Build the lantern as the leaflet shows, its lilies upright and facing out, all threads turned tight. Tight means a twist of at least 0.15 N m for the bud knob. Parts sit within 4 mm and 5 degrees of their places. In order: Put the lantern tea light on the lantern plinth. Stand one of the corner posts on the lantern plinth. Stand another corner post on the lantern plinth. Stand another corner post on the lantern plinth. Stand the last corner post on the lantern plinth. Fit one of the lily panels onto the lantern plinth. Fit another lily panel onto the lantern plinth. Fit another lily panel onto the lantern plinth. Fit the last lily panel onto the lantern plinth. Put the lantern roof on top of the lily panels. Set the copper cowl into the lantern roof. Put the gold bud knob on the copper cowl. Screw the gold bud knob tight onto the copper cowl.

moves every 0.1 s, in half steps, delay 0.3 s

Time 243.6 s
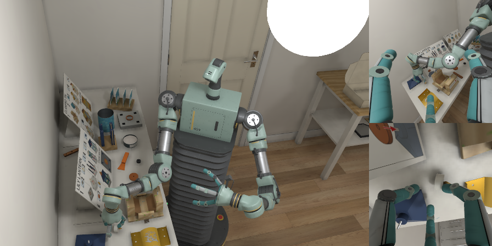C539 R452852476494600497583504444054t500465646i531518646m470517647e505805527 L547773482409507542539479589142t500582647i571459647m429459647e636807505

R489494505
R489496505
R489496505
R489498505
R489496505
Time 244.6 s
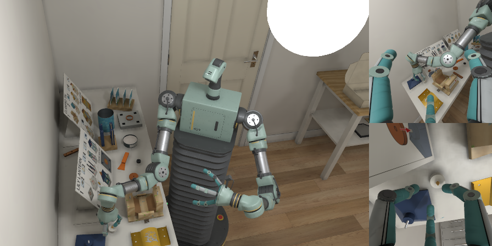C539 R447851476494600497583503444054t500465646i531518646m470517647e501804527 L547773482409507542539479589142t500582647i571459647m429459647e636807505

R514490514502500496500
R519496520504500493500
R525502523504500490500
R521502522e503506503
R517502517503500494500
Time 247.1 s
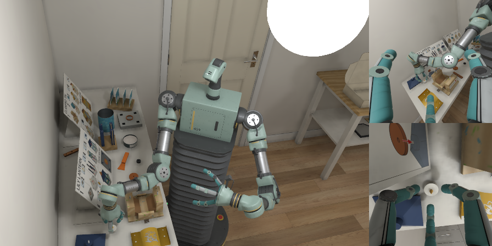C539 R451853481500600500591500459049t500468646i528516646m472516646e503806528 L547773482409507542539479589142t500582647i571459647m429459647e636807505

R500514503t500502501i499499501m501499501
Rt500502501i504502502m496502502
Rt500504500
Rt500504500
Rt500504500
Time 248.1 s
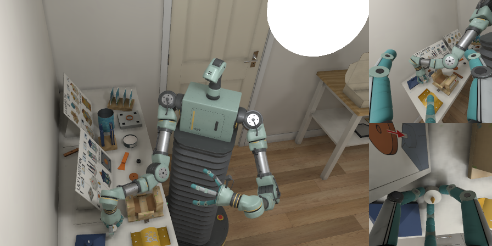C539 R451860481500600500591500460036t500479646i525514647m476514647e502808530 L547773482409507542539479589142t500582647i571459647m429459647e636807505

R500472503t500501499i498499499m502499499
R500444503t500503497i492496497m508496497
R500404503t500506496i488494495m513493495
R500370503t500508496i487493495m513493495
R503348503
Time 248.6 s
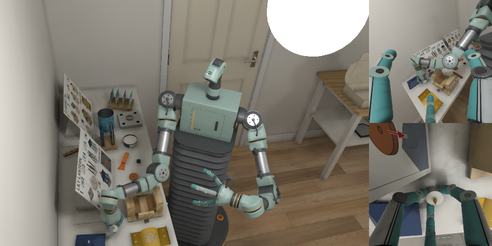C539 R451859481500600500591500460033t500485647i526514647m475514647e502808530 L547773482409507542539479589142t500582647i571459647m429459647e636807505

R503336503t500508497i487494496m513493495
R503334503t500509496i485493494m515492494
R503332503t500511495i483492493m517491493
R501334504
R501334504
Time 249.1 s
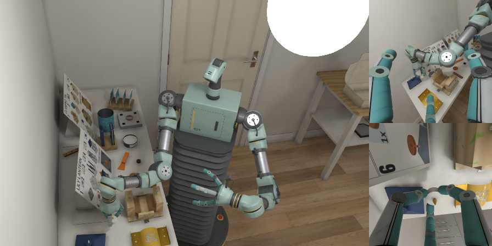C539 R451836481500600500591500460029t500485645i524513646m477513646e505797522 L547773482409507542539479589142t500582647i571459647m429459647e636807505

R501334504m517491492
R500336503
R500348503
R498366504
R500400506
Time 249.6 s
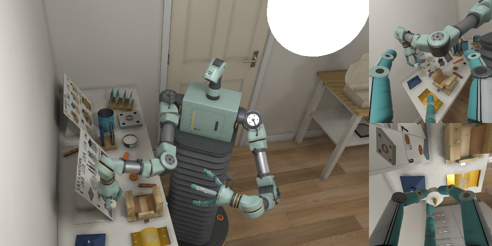C539 R451804481500600499591500459029t500486645i523513646m477512646e509770513 L547773482409507542539479589142t500582647i571459647m429459647e636807505

R498432504e494432503
R500462503e494462503
hold
R500492503
hold
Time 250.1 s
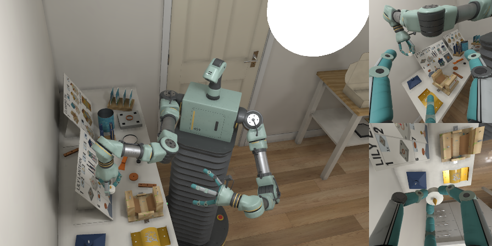C539 R451781481500600500591500459029t500486645i523513646m477512646e509748511 L547773482409507542539479589142t500582647i571459647m429459647e636807505

hold
hold
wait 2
R498500504
hold
hold
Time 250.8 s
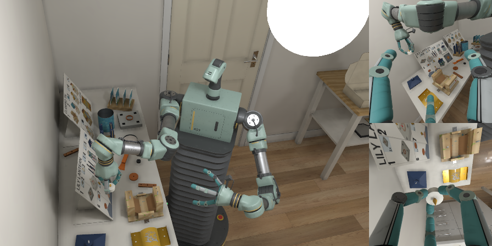C539 R451779481500600500591500459029t500486645i523513646m477512646e510745511 L547773482409507542539479589142t500582647i571459647m429459647e636807505

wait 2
Rt500510496i483491493m518492492 B499500495
B496501482
B492502464
B489502448
B487502439
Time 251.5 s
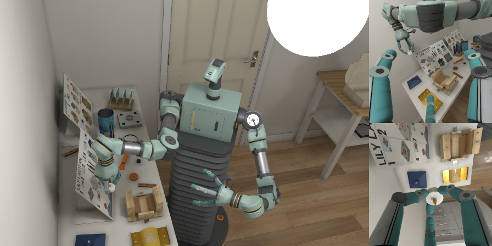C539 R451779482500600500591500459029t500486645i523513646m477512646e509745512 L546773482409507542540479589142t500582647i571459647m429459647e635807505

B487502439
B488502447
B492502461
B496501479
B499500490
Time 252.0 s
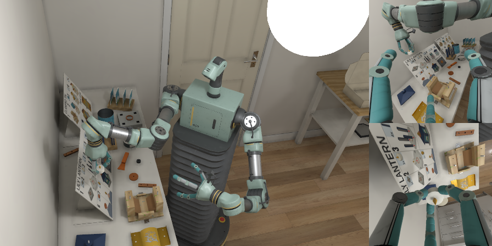C539 R434779510500600500582500443029t500486646i524512646m477513646e497745528 L528773493419507558555479581142t500582647i571459647m429459647e620808499

B499498488
B498497477
B497495464
B496494453
B495492444
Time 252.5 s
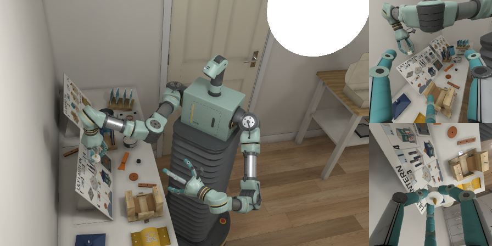C539 R428779523500600500577500436029t500486646i524512646m477513646e491745537 L520773498424507565562478575142t500582647i571459647m429459647e611807496

B494492436
B494491429
B494491424
B493490421
B493490420
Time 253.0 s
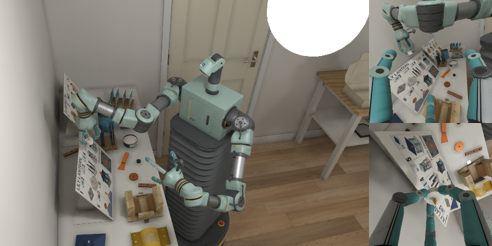C539 R413779554500600500564500423029t500486646i524512646m477513646e479745555 L499773513437507577575479563142t500582647i571459647m429459647e589807494

B493489421
B493490423
B494490427
B494491432
Ri482493492m517490492 B495492440
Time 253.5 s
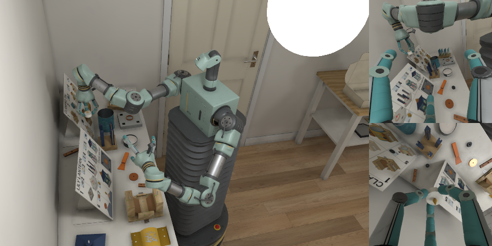C539 R402779606500600500540500408029t500486646i524512646m477513646e466745589 L473773542462507592590479539142t500582647i571459647m429459647e554807499

B496494449
B497495459
B497496469
B498497481
Rt500510495i484491493m518492492
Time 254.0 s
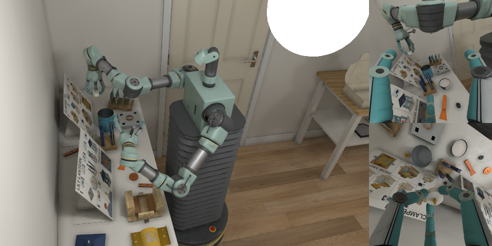C539 R405779651500600500517500401029t500486646i523513646m477512646e462745618 L458773572484507599596479517142t500582647i571459647m429459647e527807510

hold
hold
hold
hold
hold
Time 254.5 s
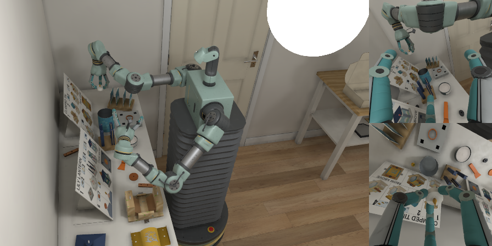C539 R407779662500600500511500401029t500486646i523513646m477512646e463745627 L456773580491507599597479511142t500582647i571459647m429459647e520807514

hold
Re500496503
Re504478499
Re506464497
Re510450496
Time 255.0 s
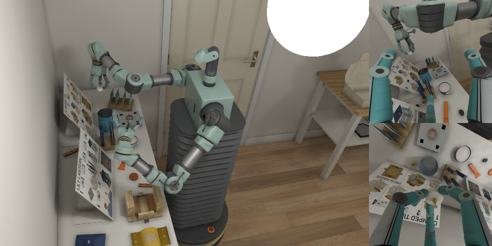C539 R407779661500600500511500401029t500486646i523513646m477512646e463745626 L456773579490507599597479511142t500582647i571459647m429459647e520807514

Re510446499
R504498502e511444500
Re513440505
Re515434507
Re512434513
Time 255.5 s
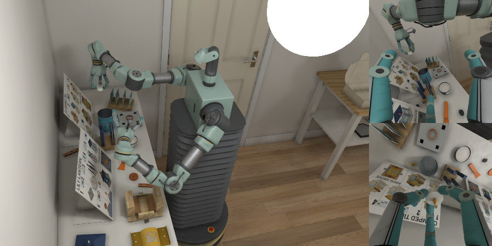C539 R407779662500600500511500401029t500486646i523513646m477512646e465738625 L456773579490507599597479511142t500582647i571459647m429459647e520807514

Re514434517
Re511438523
Re511438529
Re509440533
Rm519492492e509440538
